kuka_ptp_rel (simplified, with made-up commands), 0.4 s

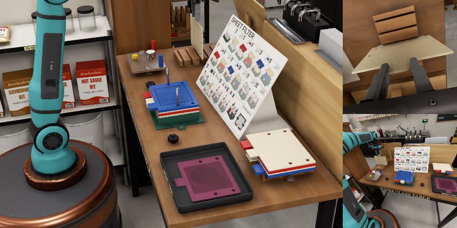R joints -2 7 87 0 85 13, 736 25 199, 1 0 -100, 18 98 0, 35. Camera -73 -1692 897, 31 79 -52, 92 -39 -4

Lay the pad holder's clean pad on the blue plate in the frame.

PTP_REL {A1 -1.30, A2 -5.59, A3 8.09, A4 -3.54, A5 -15.29, A6 2.27}
GRIP(0.0)
